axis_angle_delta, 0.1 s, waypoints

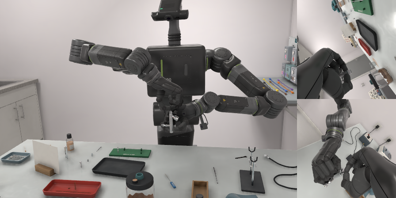R 440 -36 220, 0 6 -100, -18 98 6, 0, tips 17 38 107, 19 51 108, 7 44 67, -10 41 60, -22 40 54. L 446 -45 151, 91 -33 -24, 34 94 1, 0, tips 18 -35 106, 19 -55 108, 7 -45 62, -10 -43 56, -22 -42 51. Base. Camera 1378 -68 502, -97 -5 -24, -4 100 -4

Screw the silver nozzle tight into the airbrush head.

right position: 0.0 -0.1 0.0; rotation: -0.01 0.01 -1.00 10.9; thumb: 0.1 0.3 -0.1; index: 0.1 -0.3 -0.1; middle: 0.0 0.0 0.0; ring: 0.0 0.0 0.0; little: 0.1 0.0 0.1
left position: 0.0 0.0 0.0; rotation: -0.77 0.63 0.09 0.7; thumb: 0.3 -2.0 -1.2; index: 0.5 2.0 -1.5; middle: 0.0 0.0 -0.1; ring: 0.0 0.0 0.0; little: 0.1 0.0 -0.1
base: 0.0 0.0 0.0
